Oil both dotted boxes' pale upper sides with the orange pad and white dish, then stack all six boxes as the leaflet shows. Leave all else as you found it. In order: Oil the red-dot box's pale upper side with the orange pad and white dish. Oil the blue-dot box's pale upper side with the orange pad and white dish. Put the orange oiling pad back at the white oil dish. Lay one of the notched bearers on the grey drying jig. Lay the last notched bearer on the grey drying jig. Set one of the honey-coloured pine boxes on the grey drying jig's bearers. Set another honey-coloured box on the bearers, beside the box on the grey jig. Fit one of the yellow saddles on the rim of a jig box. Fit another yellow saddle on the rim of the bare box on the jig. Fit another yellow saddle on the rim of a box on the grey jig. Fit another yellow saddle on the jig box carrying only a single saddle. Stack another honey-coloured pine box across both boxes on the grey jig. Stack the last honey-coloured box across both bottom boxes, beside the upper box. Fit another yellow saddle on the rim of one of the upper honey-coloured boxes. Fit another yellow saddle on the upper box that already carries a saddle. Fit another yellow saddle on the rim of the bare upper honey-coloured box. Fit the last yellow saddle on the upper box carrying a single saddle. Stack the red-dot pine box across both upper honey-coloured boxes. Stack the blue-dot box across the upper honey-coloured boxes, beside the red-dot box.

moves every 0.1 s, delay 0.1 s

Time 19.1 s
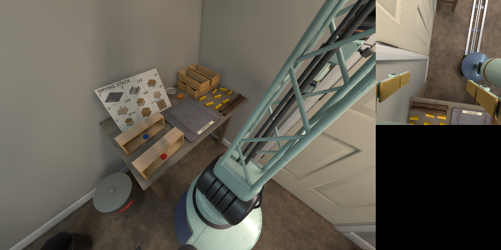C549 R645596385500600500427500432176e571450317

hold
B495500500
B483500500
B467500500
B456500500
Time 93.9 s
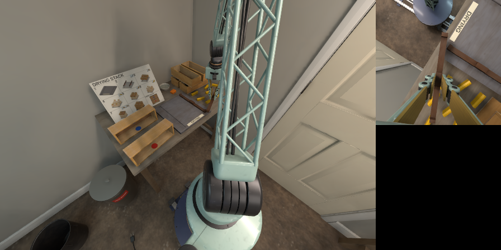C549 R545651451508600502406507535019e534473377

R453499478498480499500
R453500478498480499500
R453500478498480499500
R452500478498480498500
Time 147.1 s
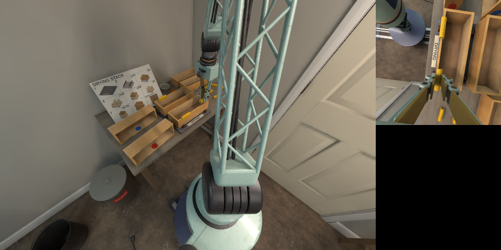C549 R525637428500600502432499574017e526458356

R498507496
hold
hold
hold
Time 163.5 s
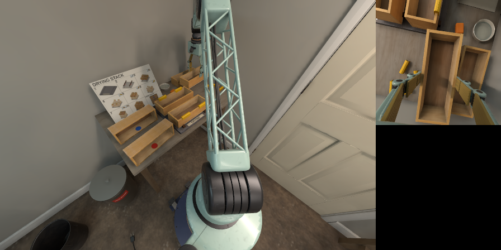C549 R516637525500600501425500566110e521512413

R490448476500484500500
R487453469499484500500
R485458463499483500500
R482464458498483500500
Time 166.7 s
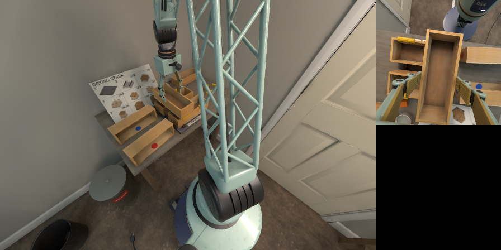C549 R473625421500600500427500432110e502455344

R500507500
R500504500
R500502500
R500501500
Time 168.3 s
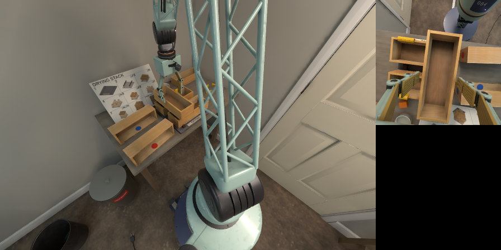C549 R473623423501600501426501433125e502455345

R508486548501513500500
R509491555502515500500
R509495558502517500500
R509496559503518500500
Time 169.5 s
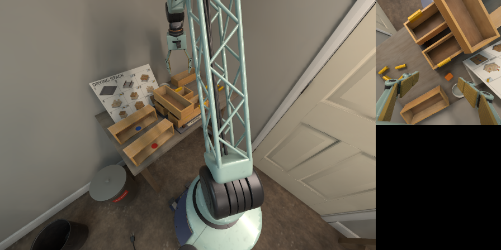C549 R484616491504600506400504503129e504481384

R509506558505520500500
R510507559505520499500
R509511559505519499500
R509513559506519499500
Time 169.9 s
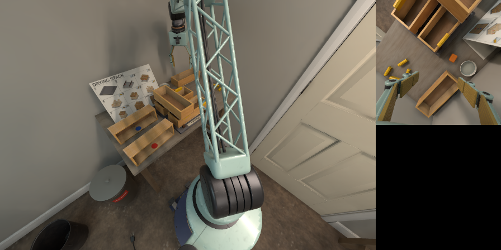C549 R488617512506600508404504528129e504492396

R509518557506519499500
R508522555505518500500
R508530552505517500500
R507536546505516499500
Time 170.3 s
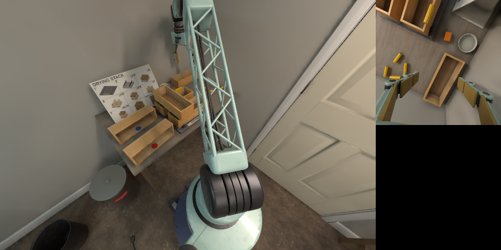C549 R493625537510599509417503556129e504522417

R505540535505514499500
R503543524504512499500
R502535514504509500500
R500524507504506500500
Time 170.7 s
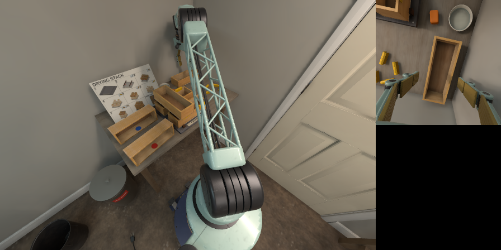C549 R495639549512599509428502570129e503539426

R500510501
hold
R499500500
hold
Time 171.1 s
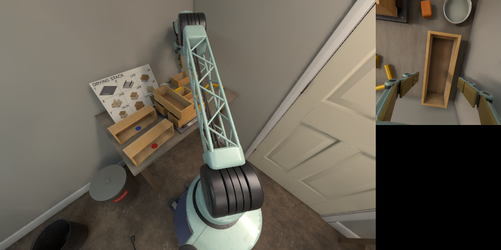C549 R495645551513598512432500574129e503540426

hold
hold
R500507500
R500515500
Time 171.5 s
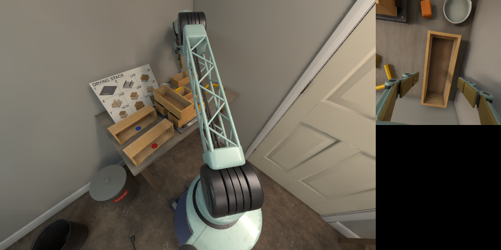C549 R495645551513598512432500573129e503540426

R500525500
R500528500
R500524500
R500515500
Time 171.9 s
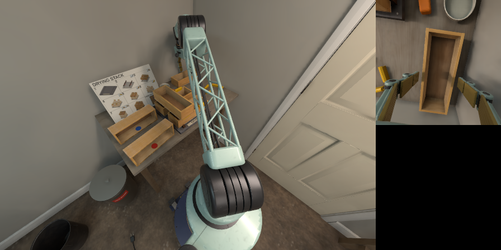C549 R495654551513598512432500573129e502543428

R499506500
hold
hold
R501500500500500500472
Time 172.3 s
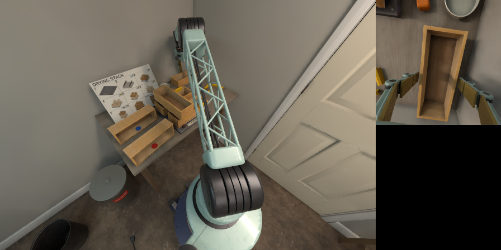C549 R495658551513598512432500573129e502544428

hold
hold
hold
hold
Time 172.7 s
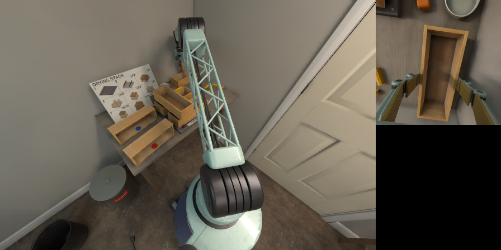C549 R495658551513598512432500573110e502544428

hold
hold
hold
R500492500500499500500
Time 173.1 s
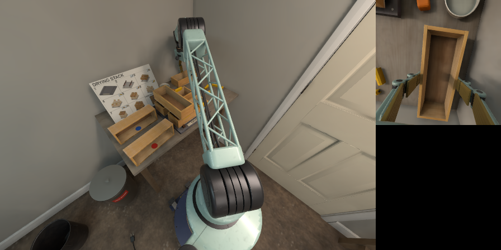C549 R495658551513598512432500573110e502545428

R500481499500497500500
R500464494500491500500
R501452488500486500500
R502449478500483500500
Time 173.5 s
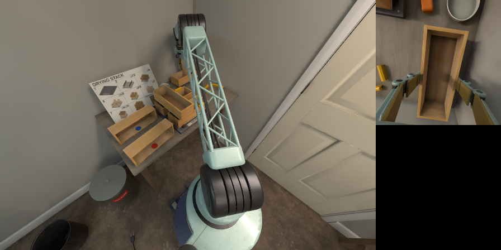C549 R495651550512598513428500569110e503539426

R502455470499482500500
R503466462498482500500
R504472457498481500500
R504479455498481500500
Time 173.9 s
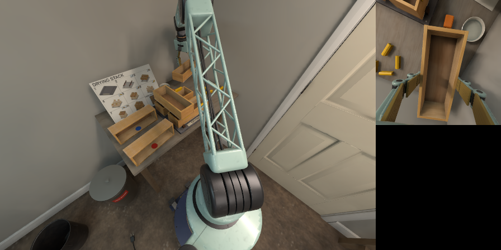C549 R496632536508598517410500545110e506508409

R504483453498481500500
R504488453497481500500
R504491454497481500500
R504494454497481499500
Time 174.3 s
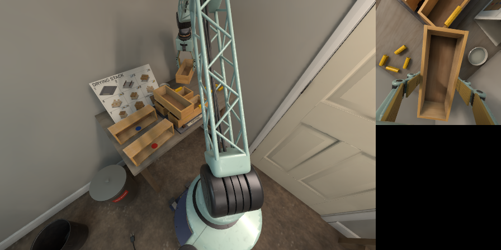C549 R497626520504598520402500520110e509493397

R504496454497481499500
R504497453497482500500
R505499454497481500500
R505499453498481500500
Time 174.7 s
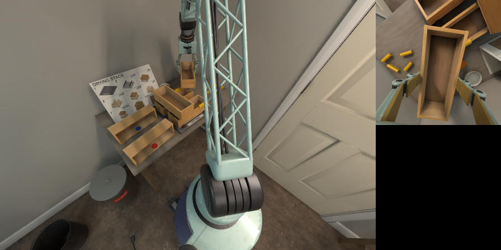C549 R499625498498598519401501489110e513477381

R504499452498481500500
R504500450497481500500
R504500450497481499500
R504501449497481499500
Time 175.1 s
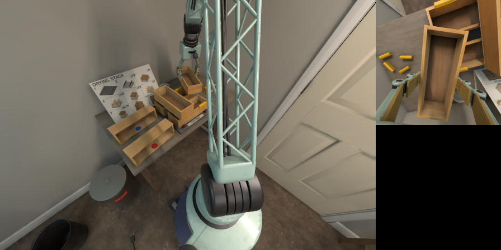C549 R500625480494598519407501464110e516469372

R504501447498481500500
R505502449498483500500
R505502454497485500500
R503503467497490499500
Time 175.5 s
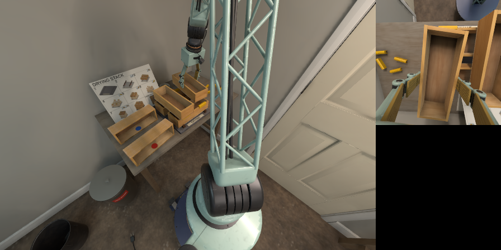C549 R502626456489598517421502438110e519459357

R501504480497494500500
R500503491498497500500
hold
hold
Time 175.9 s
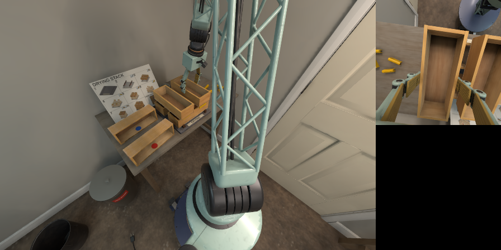C549 R502627448488598514427501432110e520459355

hold
hold
hold
hold
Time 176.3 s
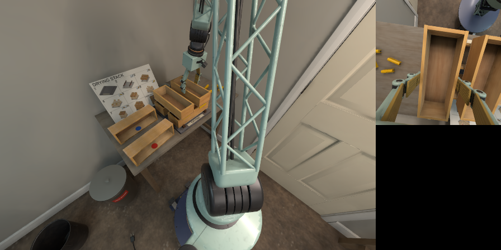C549 R502627448488598513427501432110e520459355

R500502500
R500505500
R500506500499500500500
R500505500
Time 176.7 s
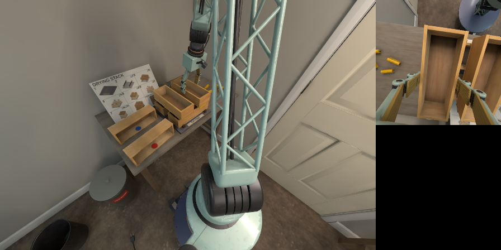C549 R502628448488598513427501432110e519459356

R500503500
R500502500
hold
hold
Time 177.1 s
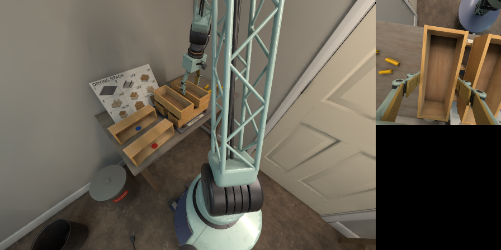C549 R502630448488598513427500432110e519460358

hold
R500500500500500500515
hold
hold
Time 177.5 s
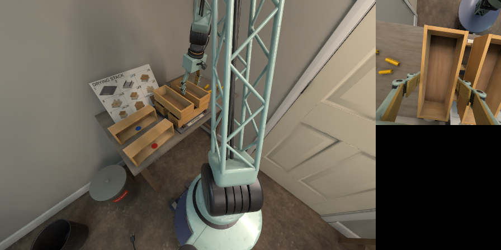C549 R502630448488598513427500432110e520460358

hold
hold
hold
hold
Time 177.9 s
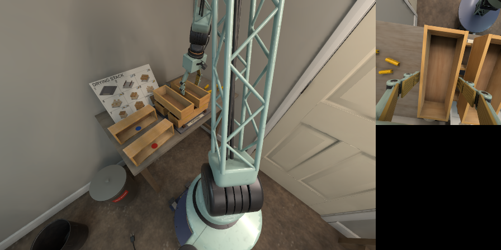C549 R502630448488598513427500432125e519460358

hold
R501492499
R502484499
R506476502
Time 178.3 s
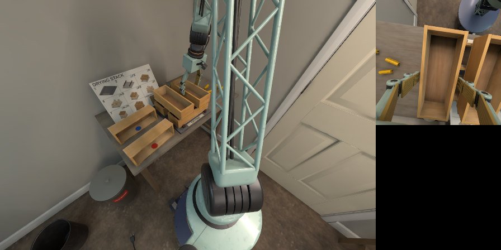C549 R503628448488598513427500432125e520459355

R511474509500500500460
R520478523500500500460
R529484536499500499460
R534491545498498498460
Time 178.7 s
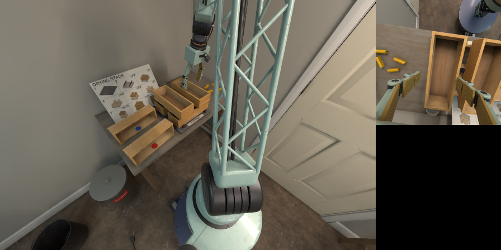C549 R509618454488598513427501432110e524458355

R536494546498497497460
R536497546498495495460
R536499546497495493462
R536500546497494492500
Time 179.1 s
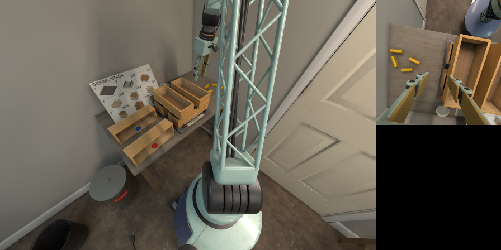C549 R523616472492599508431500428052e529467370

R537501546497493492500
R537503546497493492500
R537506547497493492500
R537509546497493492500
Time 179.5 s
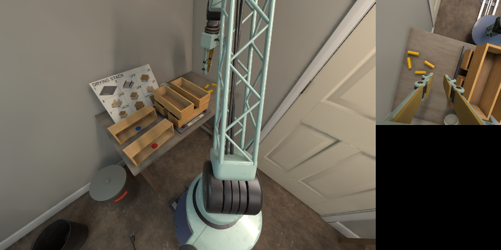C549 R537615488499600501438501422036e532477382

R536513545497493492500
R534519544497493491500
R532526542497493491500
R530534538497493491500
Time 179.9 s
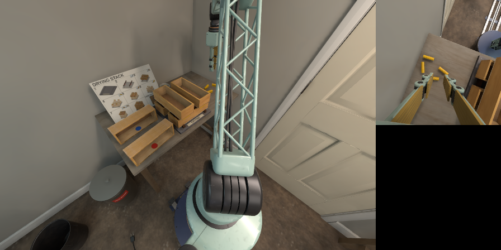C549 R552620507509599495446500416036e536495401

R527541533497493492500
R521548527498493492500
R516552521498493493500
R510551513499495494500
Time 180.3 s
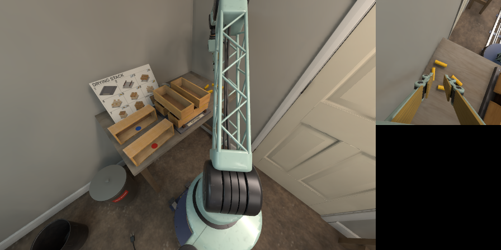C549 R563635520518598489454499411036e538518417

R506546508500496495500
R503534503
R501522502
R500510500
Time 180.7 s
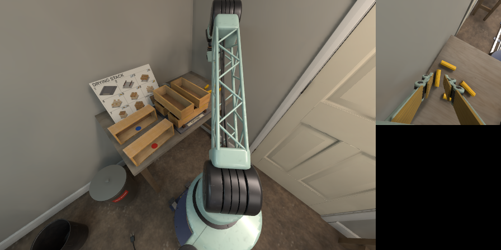C549 R566653524525596488459499409036e537531424

hold
hold
hold
hold
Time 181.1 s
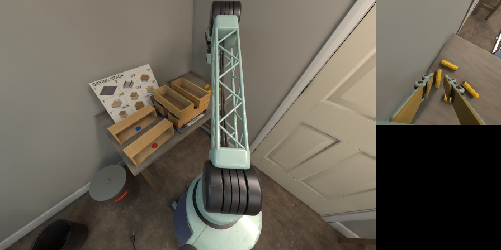C549 R566656524525596489459500409036e537531424

hold
R500506500
R500513500
R500521500
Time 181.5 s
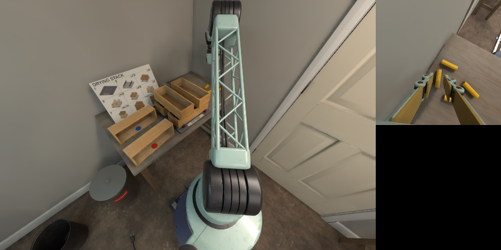C549 R566656524525596489459500409036e537531424

R499523499
R499519499
R500513500
R500506500
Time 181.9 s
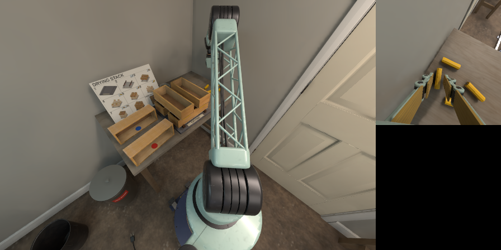C549 R566665524525596489459500409036e537536426

R500503500
hold
R500500500500500500476
hold
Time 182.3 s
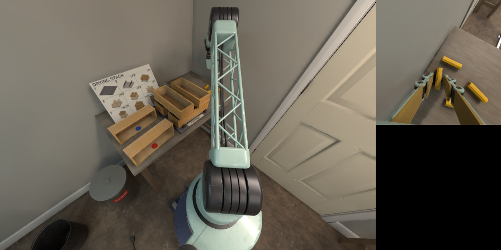C549 R566667524525596489459500409036e537536426

hold
hold
hold
hold
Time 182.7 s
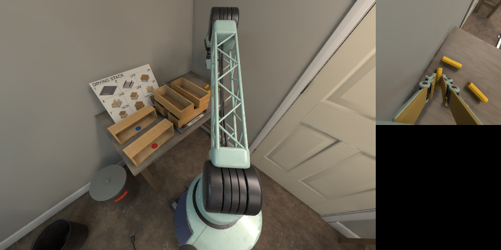C549 R566667524525596489459500409017e537536426

R500500500500500500493
hold
hold
R500493500500501500500
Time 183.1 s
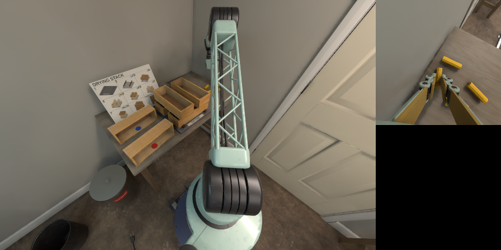C549 R566667524525596489459500409017e537536426

R500483500
R499466499500502500500
R497454498500503500500
R494446495499505500500
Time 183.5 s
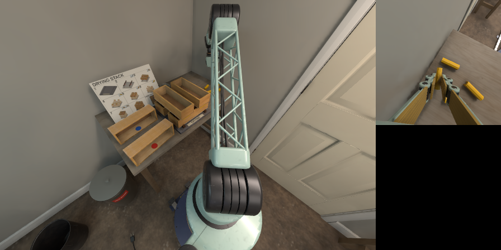C549 R565657523525596489458501409017e536529423

R490446493499505500500
R485449490498506500500
R480451486499506500500
R475456481499506500500
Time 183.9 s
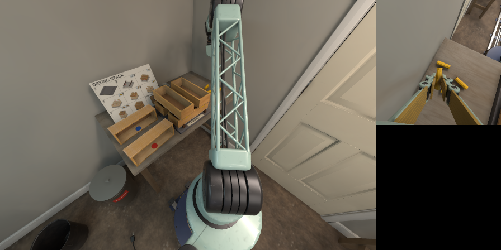C549 R562638521524596488452501412017e535521419

R470461476498506500500
R464469473498506500500
R460476471498507501500
R457484468498507501500
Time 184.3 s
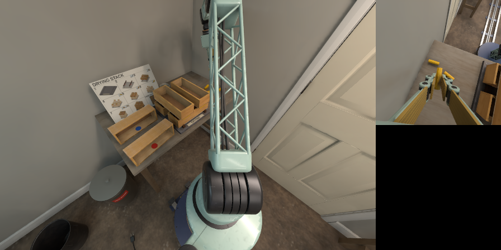C549 R547620510524596486444501417017e526504408

R456490467498507501500
R455496467498506501500
R455498467498506501500
R455501467498507501500
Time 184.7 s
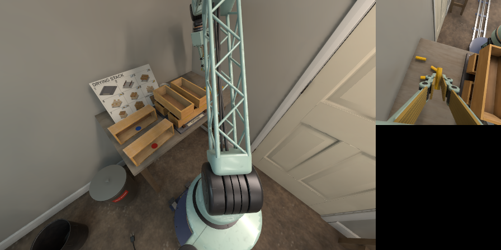C549 R529616497522596484437501422017e517494399

R455501466498507501500
R455502466499506501500
R455502467499505501500
R459503470499505502500
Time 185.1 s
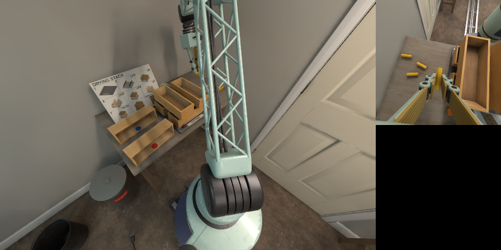C549 R513617485521596482431501427017e510488393

R465505475498504502500
R475506481498503502500
R485506489
R494503495
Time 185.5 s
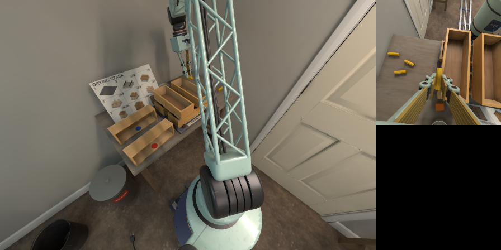C549 R498618475520596480428501431017e503484388

R498502499499501501500
R500501500
hold
hold
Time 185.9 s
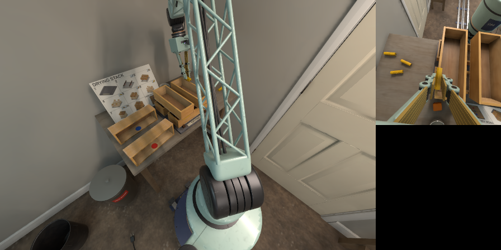C549 R497619473518596479427499432017e503484388

hold
hold
R500503500
R499506500
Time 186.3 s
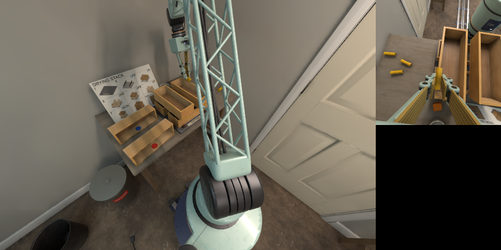C549 R497619473519596479427499432017e503484388

R499508500
R500507500
R500507500
R500507500
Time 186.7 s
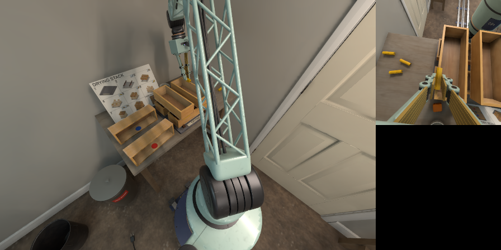C549 R496622473519596479427499432017e503486389

R500505500
R500503500
R500501500
hold
